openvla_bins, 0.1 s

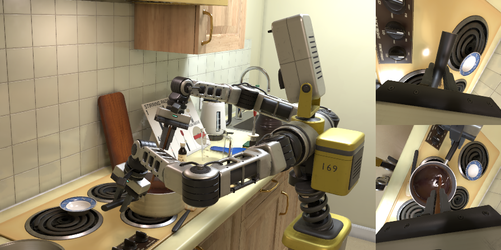R -79 70 1480, -29 96 4, -93 -27 -26, 9. L -209 244 1350, -40 82 41, -75 -55 36, 23. Base. Camera 673, 4 -97 -25

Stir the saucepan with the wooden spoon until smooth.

133 125 138 132 129 126 0 128 128 128 128 128 128 40 128 128 128
